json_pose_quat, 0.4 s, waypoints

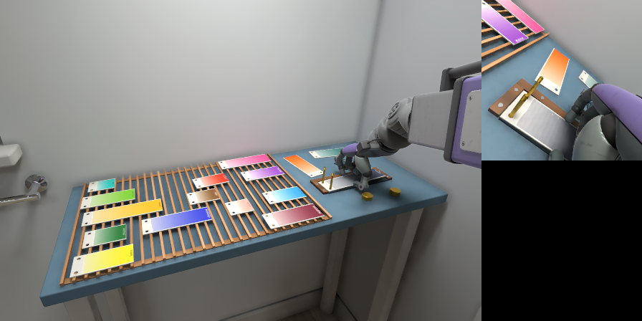R 662 -257 5, 0 3 -100, 100 0 0, 19, tips 16 21 105, 17 75 105, 7 35 82, -8 31 74, -18 32 67. Base. Camera 142 208 396, 84 -29 -45, -33 -95 -1
{"arm": {"position": [0.662, -0.257, 0.005], "rotation": [0.007, -0.708, -0.706, -0.010], "gripper": 0.019, "thumb": [0.016, 0.021, 0.105], "index": [0.017, 0.075, 0.105], "middle": [0.007, 0.035, 0.082], "ring": [-0.008, 0.031, 0.074], "little": [-0.018, 0.032, 0.067]}, "base": [0.000, 0.000, 0.000]}

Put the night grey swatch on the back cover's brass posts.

{"arm": {"gripper": 0.020, "thumb": [0.016, 0.020, 0.105], "index": [0.017, 0.076, 0.105], "ring": [-0.008, 0.031, 0.075], "little": [-0.017, 0.032, 0.067]}, "base": [0.000, 0.000, 0.001]}
